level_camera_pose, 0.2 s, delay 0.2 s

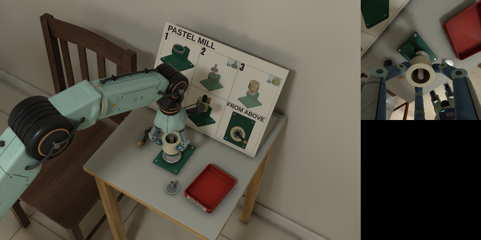R -23 1024 731, 1 100 0, -20 0 -98, 48, tips 0 -33 146, 24 19 146, -30 11 146. Base. Camera 1128, 0 79 62, 100 0 0
R494756433501600500480500402048t500500500i500500500m500500500 B500500500

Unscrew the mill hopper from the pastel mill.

R494755433501600500563499422034t500524491i475477485m533491485
